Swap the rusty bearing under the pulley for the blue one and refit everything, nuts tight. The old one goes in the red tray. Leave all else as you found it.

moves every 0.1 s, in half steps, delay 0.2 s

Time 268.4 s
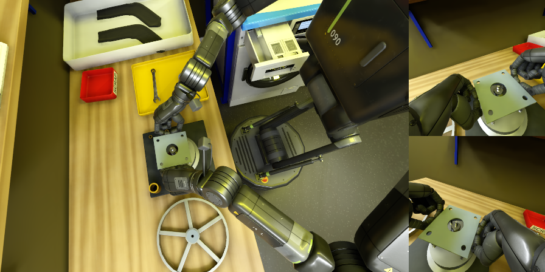C572 R463649301500590456403490478000t517538605i519554607m507544568r490541561l478540555e515621401 L469649272481590540597510523000t517461605i519445607m507456568r490459560l478460554e567612213

Rr500500501l500500501 Lt501500500i500501499m499500500
Rt501500500i500499500 Lt501499500i500502499m500500499r500500499l500499499
R507492492t501502499i500498499m500500498r500500498l501500498 Lm500500497r500500498l500499498
Ri500497499m500500497r500500497 Lt501497499i501503499m500500497r500500497
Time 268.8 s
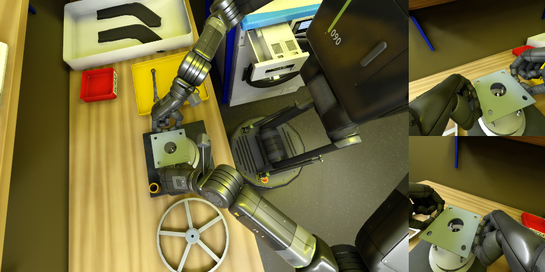C572 R463644301501590456403490478000t517538605i519554607m507544571r490541563l478540557e513620401 L469644273481590540597510523000t517462605i519445607m506456570r490459562l479461556e566610213

Rm500500497l501501498 Lm500500497l500499498
Rt501501500i500499500m500500497r500500497l500500498 L504492515t501498500m500500497r500499497l500499498
R510492500499492498500m500500497r500501498l500500498 L509492523500496500500t501500501i500501500m500499498l500499498
R514492512499488498500t501499501i500501501m500500499l500501499 L519494536502492499500t501502501i499500500r500499499
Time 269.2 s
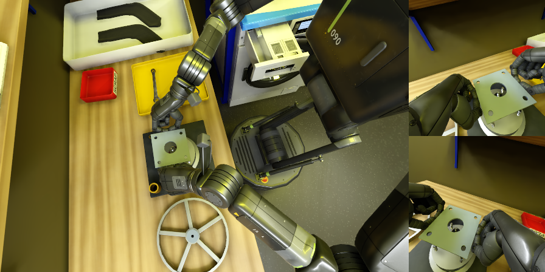C572 R463644301501590456403490478000t517539604i519553606m507544568r490541561l479540555e513620401 L469644273481590540597510523000t517460604i519447606m506456567r490459560l478459554e566610213

R520492527499482498500r500501500 L532494553502486499500t500502501i499499501m500500501r500500501l501501501
R526492538500476497500m499500502r500500501l500500501 L543494568502480499500m500501503r500501502l501501502
R529492546500472497500t501498501i500501500m499500503r500500502l500499502e499466563 L550492578503476498500t501502501m500501504r500501503l501501503
R530492547500470497500m500500503r500499503l500499502 L551492582503474498500t501502501i500499500r500501503
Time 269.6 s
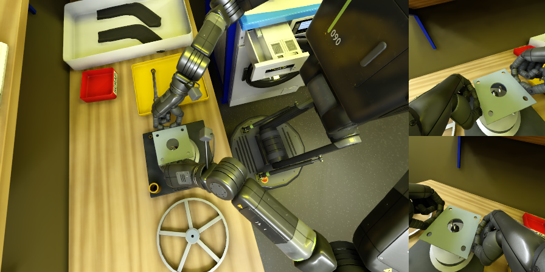C572 R464644303503590456404491474000t517539605i519553607m507544566r490541559l479541553e514618406 L471644275480590539596509527000t517460605i519447607m506456565r490458558l478458552e567613214

R531492549502468496500i500501501m500500503l501499502 L551492582503474498500m500500503l500501502e476544562
R533492548502468496500t501499501 L551492582503472498500r500500502e474544572
R533494545502468496500t501501500i500499500m500500501 L548494579502472496500t501501501i500501500l500500501e473542577
R533498541502470496500m500500498r499501499l500501499 L546496575502474496500t501499500i500503499m500499499r500500499l500500499
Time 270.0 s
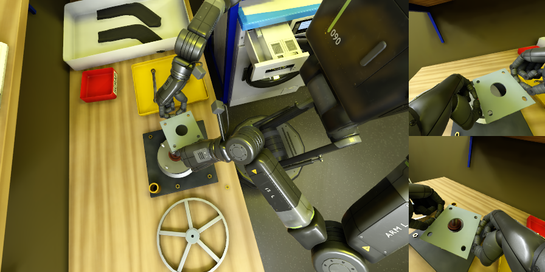C572 R469644315514590460411494455000t517538605i519554607m506544569r490541562l479540556e515611419 L482644290474590536589507546000t517461605i519445607m506457569r490459562l479460556e565622224

R529506533502470496500r499501498 L542506571503474498500t501498499m500500497r500500497l500499498
R525520524501470494500t501500500 L538518561503474498500
R520538513499472496500i500499500 L528538549500476497500t501499500m500500497r500500497l501499498
R514556502500472497500i500500501 L521554539500476497500t501500501i500501500m500499498r500499498
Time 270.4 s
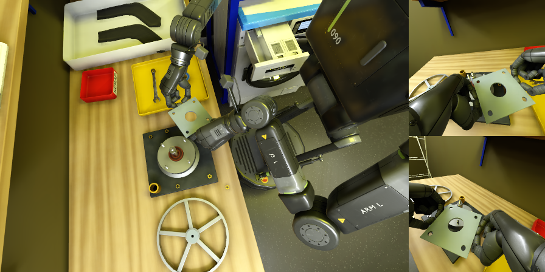C572 R474644326523591465421497439000t517539605i519554607m506544569r490541561l479540555e517605428 L491644303470590532578504562000t517461605i519446607m507456569r490459561l478460555e562630238

R510572493502472496500m500500501r500500501 L513570528503476498500t501501501m500499500r500499499e516524545
R506580485502474496500 L507576520503478498500t501502501i500499500r499500501l500500501e517520537
R504582482500476497500t501499501 L504578515502480499500m500500502r499500502l500501502e518518534
R504580482500478497500i500501500m500500501l500499501 L502576513502480499500m500501503r500500503e517518537
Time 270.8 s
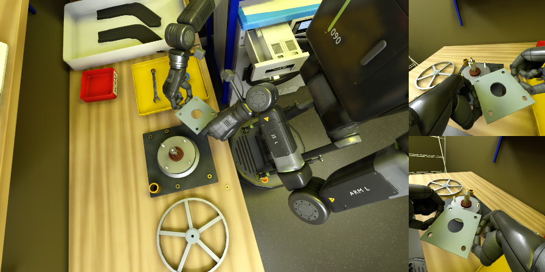C572 R475655329532590471433499425000t517538605i519554607m506543568r490541561l478540555e517606427 L496655310467590528566501575000t517460605i519446607m507456566r490458558l479459553e565637249

R507568482502480499500r500500501 L500562513502484499500r500500502l500501502
R509550486502486499500m500500502l501499501 L500546510502490499500t501499500i500502500m500500501l501500500
R512534489t501500500r500500501l501500501 L498530507t501498499i500503499m500499498r500500498l500499498
R513524490500496500500t501501499i500498499m500500499r500500499l501500500 L496520505501498502500m500500497l501499498
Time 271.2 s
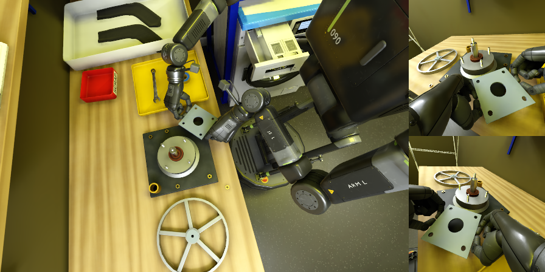C572 R474671328537590476444501417000t517538605i519555607m506543570r490541562l478540556e516612419 L497671311465590524555499584000t517461605i519445607m507457569r490459561l478460556e570640255

R513512490t501502499m500500497r500500498l500501498 L495508504m500500497r500499497l500499498
R512504489t501503499i501497498m500500497r500500497 Lt501500501i500501500
Ri501496498m500500497l500501498 Lt501501501
R511500492i500497499m500500497r500501497l500501498 Lt501502501i500500501m500500501r500500501l500501501
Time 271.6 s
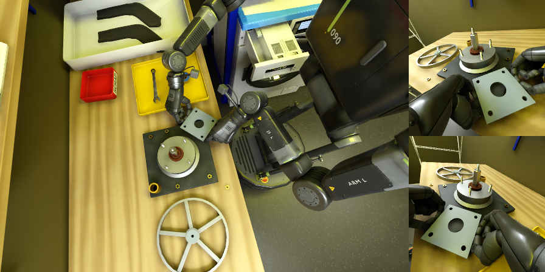C572 R474676328538590477447501415000t517539605i519555607m507543570r490541562l479540556e516615416 L497676312464590523552499585000t517460604i519446607m507456567r490459560l479459554e571641257

Rt501501500i500498500m500500497l500501498 Lm500500502r500501502
Rt501500500i500500501m500501498r500501498l500501498 Lm500500503r500501503l501501502
Rt501499501 Lt501502501i500499500m500500503l501500502
R513500490t501498501i500501501m500501501r500500501l501499501 L494496505m500500503r500500502l501500502
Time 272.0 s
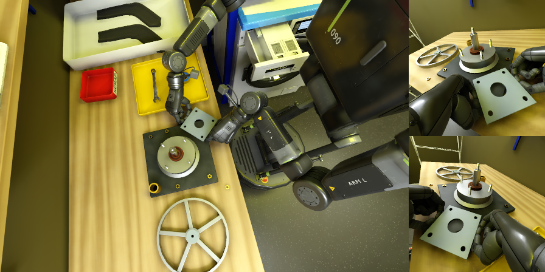C572 R474677327538590477447501415000t517540604i519553606m507543565r490542558l478541553e516615416 L497677312464590523552499585000t517461605i519446607m507456566r490458559l478460554e572641257

R513502490m500500503r500499502l501499502 L492500503r500500502
R513504490i500502501m500499504r500499503l501499503 L494500502m499500502l500501502
Rt501498501m500499504r500499503 L494500502t501500501i500501500l500500501
Rt500498501r500500503l500499502 Lt501498499i501503499m500500498r500500498l500500499
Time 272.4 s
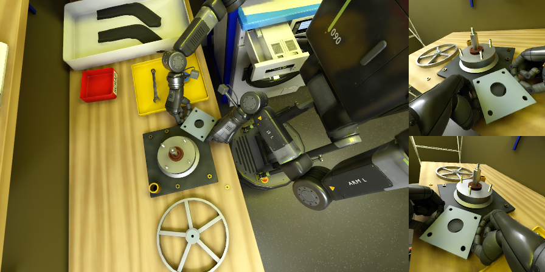C572 R474677327538590477447501415000t517539605i519553606m507544566r490542559l479541553e516615416 L497677312464590523552499585000t517461605i519445607m507456570r490459562l479460556e572641257

Rm500500502r500500502l500499502 Lt501497499m500500497r500500497l501500498
Rt501499501i500500501 Lm500500497l501499498
R511498492t501500500i500499500l501500500 L495496504t501499500i500501500m500500498r500500498l500500498
R502498499t501498501i500502501m500500501l501500500 L505496496t500502501i499498501m500500501r499500500l501500500
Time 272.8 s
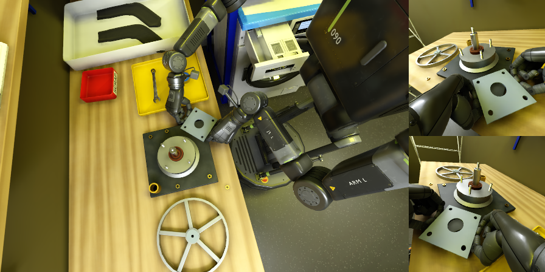C572 R474677327538590477447501415000t517539605i519554607m507543569r490541562l479540556e516615416 L497677312464590523552499585000t517461605i519447606m506456569r490459562l479460556e572641257

R491494504t501494502i499507501m500500502r500500502l500500502 L516492491t500507502i498493502m500500502r500500502l501501502
R486484508t500492502i498510501 L520482487t500510503i498490501r500500504l500501504
R486472508t500493501m500500502r500500502 L518470487t500508502i499491501m500500502e499496486
R492456506m500500502r500500502l500500501 L510456490499502498500t500504500m500500502r500500502l500500503e489494486
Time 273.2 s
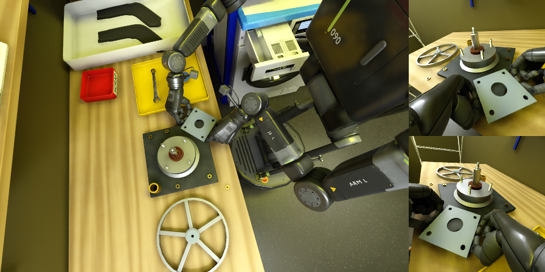C572 R473677328539589477447501415000t518536606i519557607m507543571r490541563l479539557e516615416 L499677311463590523553499585000t517462605i519445607m506457569r490459561l479460555e573642256

R494444502501502502500i500501500 L506446488499504498500m500500502r500500502e486492485
R497438500504508502500r500499501 L503446480497508500500m500500504e489490478
R500442500508514504500l501500501 L500450470494514499500e490484463
R503444500510520507500 L497456460493522498500r500501501e492478446
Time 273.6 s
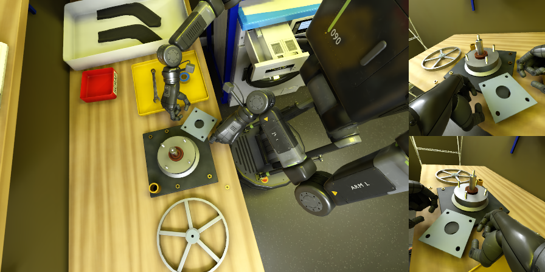C572 R471671329538590478447501415009t518530607i518564608m507543573r490541565l478539559e514612418 L501671309464590523553499585009t517470607i518436608m506457571r490459564l479461559e572641253

R504444499512524509500 L497456452492528499500e494470432
R505442496513530510500 L497454442492534499500e496462421
R505436496514532509500 L495450436489538498500e499454411
R505434496514534509500 L496448434488538497500e502446409
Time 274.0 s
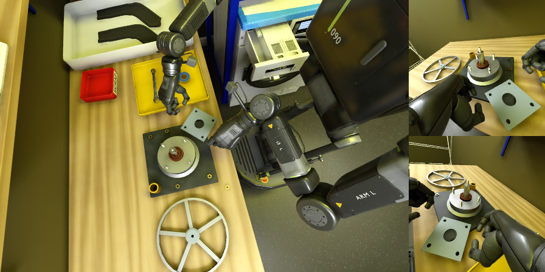C572 R470659330531593479437504423009t518529607i518564608m507543574r490540566l479539560e513606423 L501660302469592524565502576009t517470606i518436608m506457574r490460566l479461560e570636243

R503436498514532509500 L496446434488538497500e505438412
R503446490513530510500 L495448436489538498500e510434413
R502454479513528510500 L494446435489538498500
R500466460512528509500 L492448436489538498500
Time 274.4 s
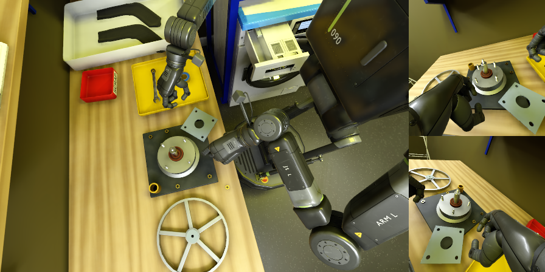C572 R471646329520596482421505439009t518529607i518564608m507543574r490540566l479539560e512601425 L500650289477594523582506556009t517470606i518436608m506457574r490460566l479461560e570626226

R496474441512528509500 L490448436488538497500
R494488422512526509500 L482454439488540497500
R492496409512524509500 L474458442488538497500
R494502398512524509500e466508371 L465464446489538498500
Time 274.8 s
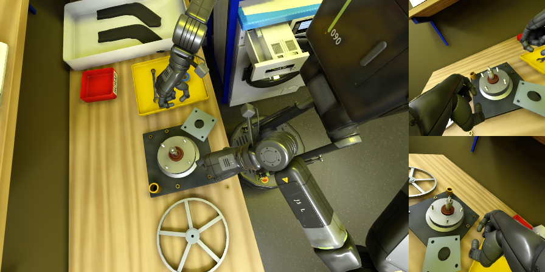C572 R470640324512598486411504454009t518529607i518564608m507543574r490540566l479539560e506602416 L499641278483596521593509535009t517470606i518436608m506457574r490460566l479461560e574612210

R492504392512526509500e474500360 L457468452489538498500
R494504398512524509500e484496365 L448472456489538498500
R493504410509520508500e495494379 L440476460488538497500
R496502434508516507500 L434478462488538497500
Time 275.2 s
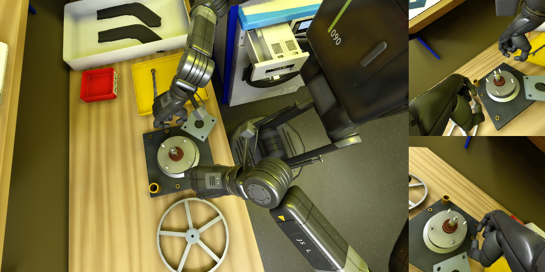C572 R468640303503600494404501473009t518529607i518564608m507543574r490540566l479539560e500604390 L492633265491598516600509505009t517470606i518436608m506457574r490460566l479461560e575599202

R497500455504512505500 L432478466489540498500
R499498478 L433480467489540498500
R501498494 L432480466487538500500
R502498503500500500500 L436482468487536500500
